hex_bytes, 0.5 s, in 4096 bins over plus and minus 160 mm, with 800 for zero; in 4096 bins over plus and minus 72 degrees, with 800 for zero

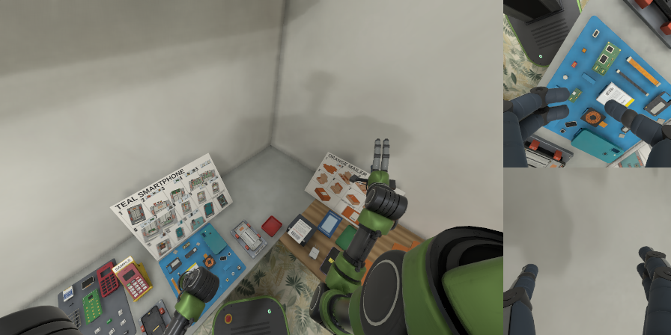R 470 432 457, 34 -20 92, -34 -94 -8, 126, tips 0 -75 146, 12 74 147, -12 74 147. L -216 839 106, 0 100 0, -97 0 25, 40, tips 0 29 130, 12 -28 131, -12 -28 131. Base. Camera 1707, 0 73 68, 100 0 0

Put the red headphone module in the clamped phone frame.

8008008008008008000008008008008008008008008008008B26CCAEB7827FA930DFC8007627F480087C80480087C804800800800
